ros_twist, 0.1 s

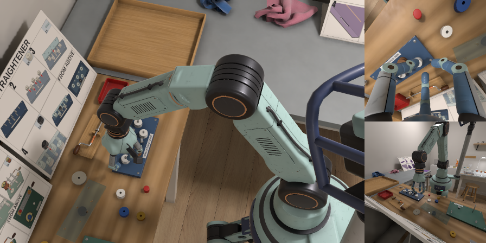R 439 -151 73, 1 0 -100, 99 13 1, 29, tips 0 -23 146, 20 12 146, -19 11 146. Base. Camera 327 500 1242, -5 -55 -83, -100 2 4

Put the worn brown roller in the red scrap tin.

twist: {linear: {x: -0.104, y: -0.111, z: 0.000}, angular: {x: -0.02, y: 0.00, z: 0.58}}
gripper: {position: 0.032}
thumb: {thumb_x: 0.000, thumb_y: 0.000, thumb_z: 0.000}
index: {index_x: 0.000, index_y: 0.000, index_z: 0.000}
middle: {middle_x: 0.000, middle_y: 0.000, middle_z: 0.000}
cmd_vel: {linear: {x: 0.000, y: 0.000}, angular: {z: 0.00}}
